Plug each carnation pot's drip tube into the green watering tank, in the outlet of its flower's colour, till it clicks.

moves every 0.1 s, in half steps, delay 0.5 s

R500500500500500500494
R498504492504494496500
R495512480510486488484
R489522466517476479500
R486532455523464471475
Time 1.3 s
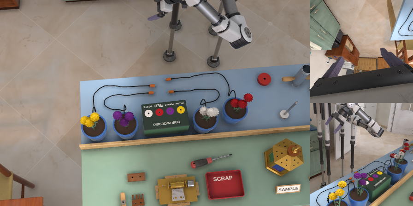C569 R500845498439577519503526404110e601859469

R486538449527456465500
R486540447527450463492e482460489
R486542449524448461500e480456487
R488542452522448461493e474458487
R488542452517446463500e470464489
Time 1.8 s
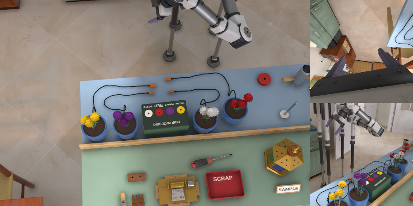C569 R498848492445581519518534408090e600857468

R488540452515444463493e468464491
R488542454511444462500e462466491
R490544454509444462493e460468492
R490544454507442464500e458470492
R490540456503442464494e462446497
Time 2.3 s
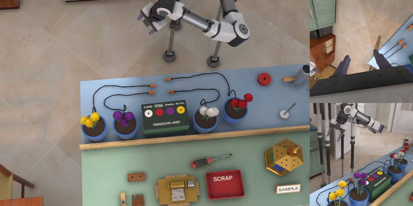C569 R494860478469593518572536440070e593846464

R490546458499442464500e456446496
R490540454495442464493e448458498
R490544456493442466500e444476500
R492548456491442466493e440488502
R492544456489442466500e438474506
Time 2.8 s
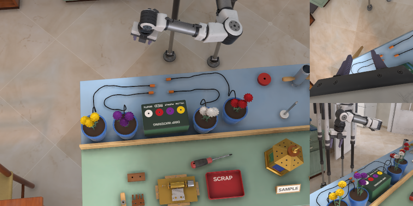C569 R492872466493598517599509489050e583836462

R492544458485442465493e434466509
R494546458481442467500e432486509
R494546456477444467497e430506511
R496548456475446467500e425514513
R496548458473446467500e425522517
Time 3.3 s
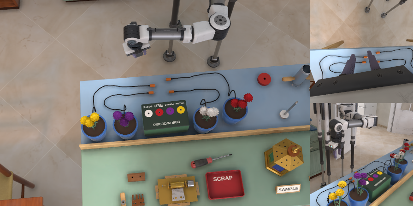C569 R490882455515598514591481536036e571830462

R498550458471448469500e423530519
R500552456467448469500e423538525
R502552456465450471500e421542529
R504554456463454471500
R505548462467462475500
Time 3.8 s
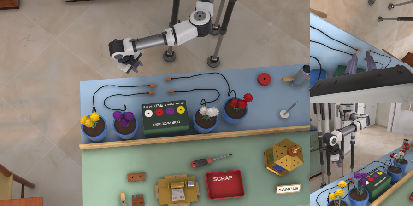C569 R488895443540591509548470583026e549829466

R507542470473470481500
R507532476482482489500
R507524482492494496500
R506516488
R504510494
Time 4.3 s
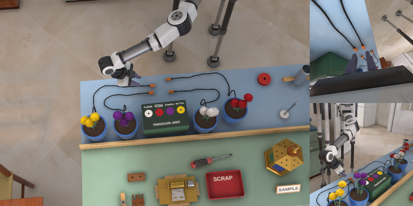C569 R489908432560580505502492600026e528841475

hold
hold
hold
R516504495500498500500
R530510491500496500500
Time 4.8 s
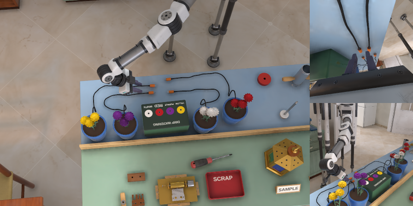C569 R490914428564577504494500600026e522847479

R532512489500494500500
R522512495
R512508498
R506506500
hold
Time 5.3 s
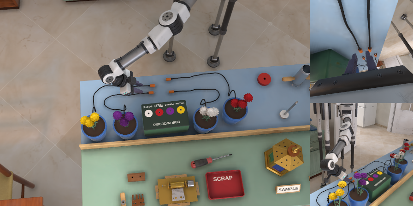C569 R493915427564577505493500600026e526847477

hold
hold
R508504500
R516510503
R522522503500498500500e522494489
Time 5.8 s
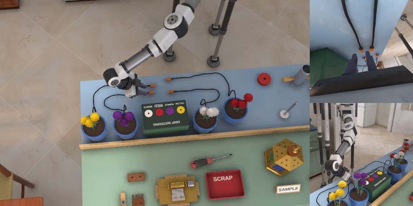C569 R497917426564577506491500600026e529848475

R524530503e518504489
R520532501e516508495
R514528501e512512496
R506518500
R502508500
hold
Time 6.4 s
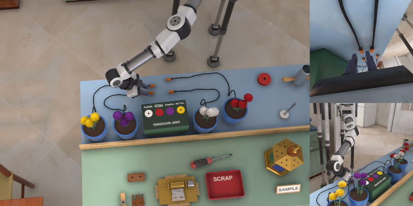C569 R499919426564577506491500600026e532847473

hold
R502504500500500500474
hold
hold
hold
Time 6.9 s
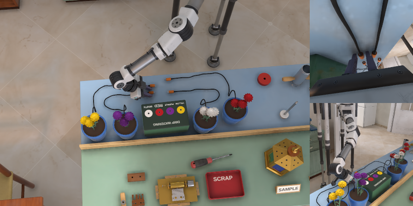C569 R502925427564577506490500600026e534849472

hold
hold
R500504498
hold
hold
R502484498496498504500
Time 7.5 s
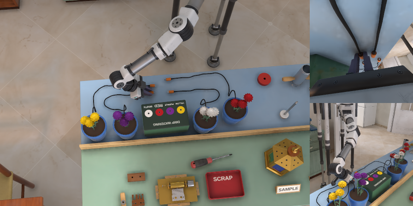C569 R502925427564577506490500600013e534849472

R502462498492494508500
R506440492481482519500
R510430490471472529500
R517428485465466537500e617418468
R521434481463466539500
R525442475463464539500
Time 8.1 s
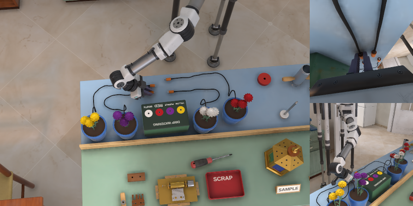C569 R503921426562579505488503599012e538846470

R527448471463464539500
R529454467463464539500
R531458465463466539500e598462510
R531462463463466539500e595466516
R534464461461464539500e589474519
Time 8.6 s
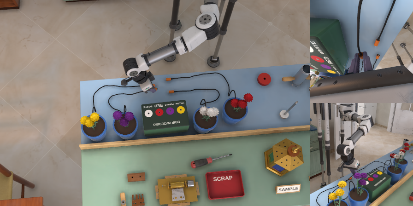C569 R506906423538592493461523589012e560831463

R534470459461464539500e581484521
R532474455463466539500
R530480453463466539500
R528484453463466539500
R524490455463466537500
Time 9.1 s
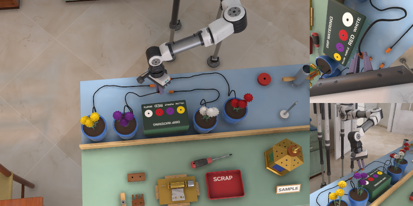C569 R515894413509593465424529558012e592819466

R520494459465468535500
R513500466471476527500
R511504472479482519500e512530500
R505508478488490512500e500516498
R503510482e498510498
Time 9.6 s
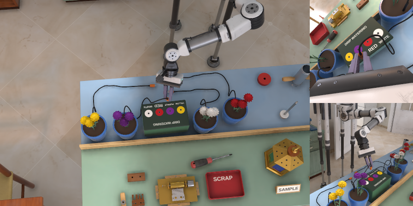C569 R522889402495578438405515526012e605820469

R500506490
R500504496
hold
hold
hold
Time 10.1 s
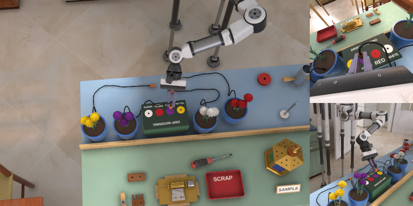C569 R525889395494563423400500508012e610828470

R500506500
R498512500
R498518500
R500520500
R500518502
R500514502
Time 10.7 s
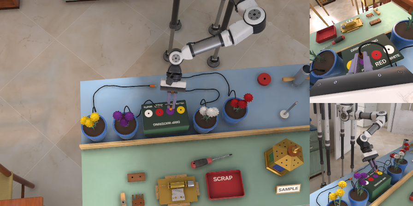C569 R525890394494563423400500508012e610829470

R500512500
R500512500
R500514500
R500516500
R500520500502498500500e496506498
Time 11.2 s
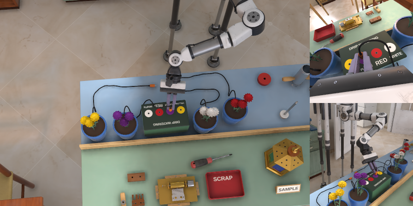C569 R525895394494563423400500508012e609832469

R500524500e496506498
R500530500e496510498
R500532500e496512498
R500538500e496516498
R500542500e496516498
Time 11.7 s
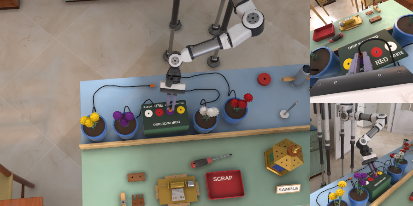C569 R525896394494562422400500508012e609834469

hold
hold
hold
R500520500
R500510502
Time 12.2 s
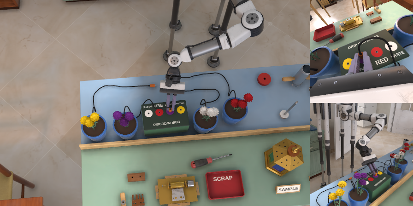C569 R525898394494561421400500507013e609835469

R500502500
R500496500
hold
hold
R500496500500500500514
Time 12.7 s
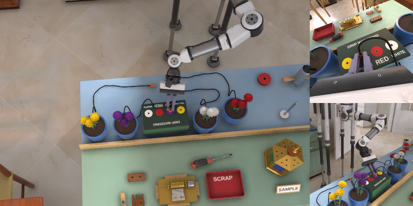C569 R525898394494562422400500507012e609835469

hold
hold
hold
R500500502
hold
hold
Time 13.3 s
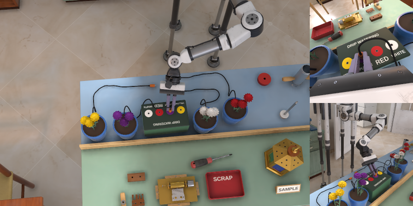C569 R525898394495564423400500507012e609834469

hold
R501492514502502498500
R499482528506506494500e504468504
R497480536517518483500
R491486538529528471500
R484494539535532465500
R480502539537534463500
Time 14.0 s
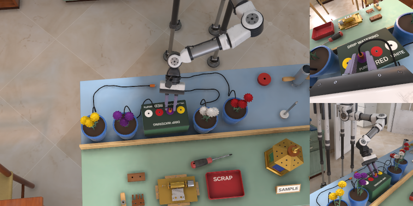C569 R525898394495564423400500507026e609834469

R478510541537536461500
R474514543539536461500
R470518545539536461500
R468522545537536461500e423502481
R466526547537534461500e415508483
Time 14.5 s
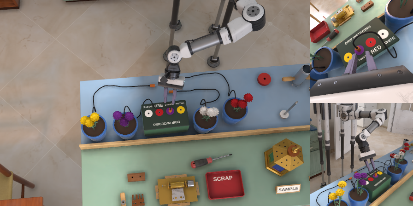C569 R523894403495577437405515526026e607822469

R464528549537534461500e409518485
R462534549537536461500e402526488
R462536549537536461500
R460538551537536461500
R458540550537534463500
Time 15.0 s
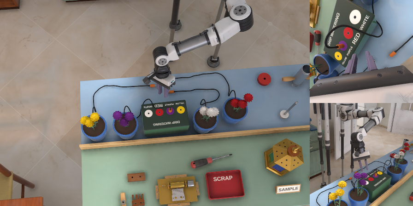C569 R516899415512595470430530565026e587819465

R462542547535532463500
R466538539531530467500
R475532529525526473500
R485524517519518481500
R494516510513512486500
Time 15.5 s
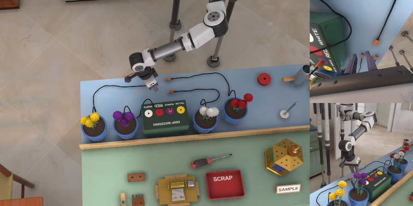C569 R505907428539592495465520591026e559829464

R496508504508508492500
R498504500
R500502498502502498500
R500502500
hold
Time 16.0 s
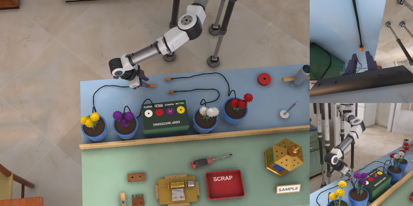C569 R499916436560580505489502599026e540840469

hold
R508506500
R516512501498504500500
R522524501498508502500e524492491
R524530501500510502500
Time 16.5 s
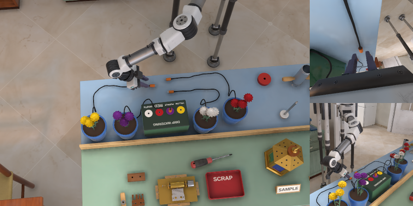C569 R498917436563577505492499600026e538842470

R520532499500508500500
R512530500
R506518500
R504508500
hold
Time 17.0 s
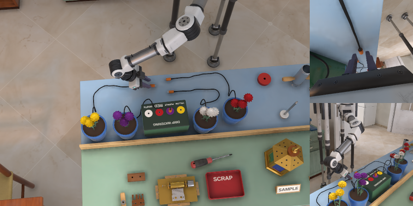C569 R502921436563578502497500600026e542841468

hold
R502504500500500500474
hold
hold
hold
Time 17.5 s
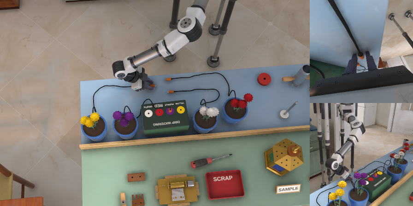C569 R504925436563578501499500600026e543843468

hold
hold
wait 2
R502484496496496504500
R504462496492490510500
R508440492481480519500
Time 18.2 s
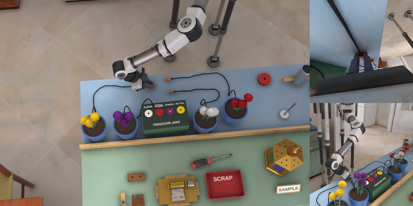C569 R504925437563578501499500600013e543843468

R515430487471470531500e589430479
R523432477465464537500
R531438473465462539500
R535446467465462539500
R539450463462462541500
R544456458462464541500e608456514
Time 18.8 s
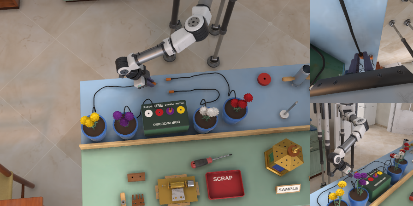C569 R506914435552585497485513598013e555833464

R546460454463464539500
R548466452463462539500
R548470450462462541500
R548474448462462541500
R546476446463462539500
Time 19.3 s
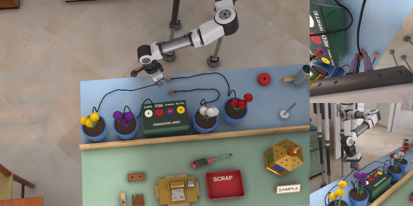C569 R514901427525595481450530581013e579822463

R544482446463462539500e567512525
R542486444463464539500e559524522
R538492445465464539500e547540516
R532498449467466537500e540552512
R524502459471472529500
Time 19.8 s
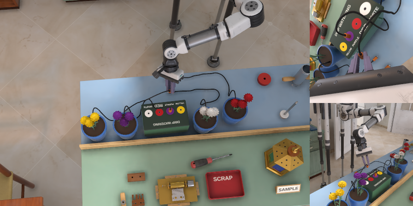C569 R528892413502587450414527543013e608817471

R515504469477480521500
R507506476488488512500
R505510482
R500508490
R500504496
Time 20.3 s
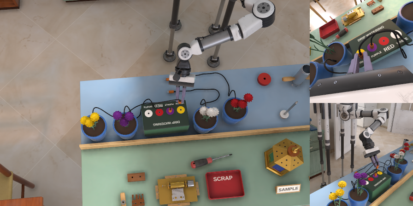C569 R536891401496569428401506512013e618824475

hold
hold
hold
R498506500
R498512500
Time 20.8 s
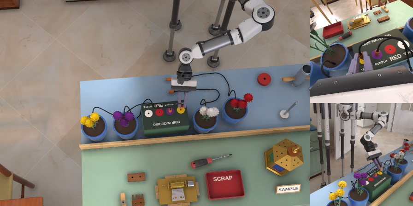C569 R538892396497563422400500504013e620832474

R498514500
R500512500
R500512500
R500512500e496504498
R500512498e496502498
R500516500e496506498
R500520500e496510498
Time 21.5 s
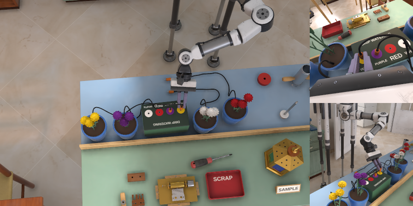C569 R537895396497563422400500504013e619833474

R500524500e500512496
R500528500e498514498
R500532500504500500500e498516498
R500538498e498514498
R500540498e496512496
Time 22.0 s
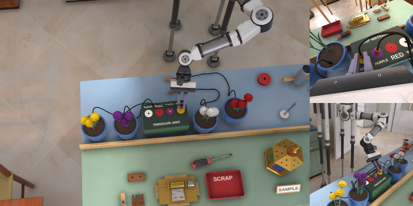C569 R537896396497561421400500504013e619834474

R500540498
hold
R500532498
hold
hold
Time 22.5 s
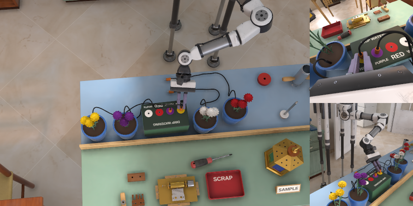C569 R537897396496559420400500504013e619836474

R500520500
R500510500
R500504500
R500498500
hold
